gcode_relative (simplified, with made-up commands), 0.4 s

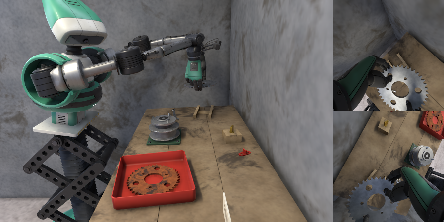R 604 136 994, 11 63 -77, -14 -76 -64, 10, tips 15 37 123, 24 65 125, 7 60 125, -10 43 56, -22 42 51. L 625 248 998, -11 -64 -76, -14 -75 65, 10, tips 15 -45 123, 23 -71 126, 6 -67 126, -10 -43 56, -22 -41 51. Base. Camera 538 -991 1249, -9 94 -32, 100 7 -7

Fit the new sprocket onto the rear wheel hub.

T1 G91 G1 X0.1 Y0.3 Z0.8 A0.0 B0.0 C0.0 S0.0
T2 G91 G1 X0.0 Y0.0 Z0.0 A0.0 B0.0 C0.0 S0.0
M100 (base) -28.3 -81.7 2.7
